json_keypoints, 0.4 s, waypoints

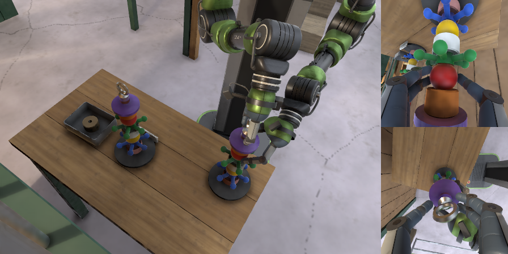R 500 11 302, 0 -1 -100, -100 -8 0, 43, tips 0 -31 146, 12 30 146, -12 29 147. L 499 13 199, 45 -69 -57, 84 55 0, 43, tips 0 30 145, 12 -31 146, -12 -30 146. Base. Camera 945 -41 880, -57 -13 -81, -29 96 5
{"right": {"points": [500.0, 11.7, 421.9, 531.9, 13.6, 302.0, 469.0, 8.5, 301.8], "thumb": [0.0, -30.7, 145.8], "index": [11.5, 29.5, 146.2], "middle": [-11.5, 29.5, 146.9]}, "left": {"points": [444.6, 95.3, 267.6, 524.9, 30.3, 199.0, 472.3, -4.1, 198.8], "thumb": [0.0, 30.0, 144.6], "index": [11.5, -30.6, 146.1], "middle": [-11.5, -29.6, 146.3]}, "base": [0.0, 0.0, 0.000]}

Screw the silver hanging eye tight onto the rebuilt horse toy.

{"right": {"points": [500.1, 11.3, 421.9, 513.5, 11.8, 301.9, 487.5, 9.7, 301.8], "thumb": [0.0, -13.7, 142.9], "index": [11.5, 15.4, 145.1], "middle": [-11.5, 15.0, 145.1]}, "left": {"points": [444.2, 95.6, 265.8, 518.0, 26.9, 196.5, 477.8, 0.4, 196.6], "thumb": [0.0, 7.7, 137.7], "index": [11.5, -10.0, 140.3], "middle": [-11.5, -11.7, 141.6]}}
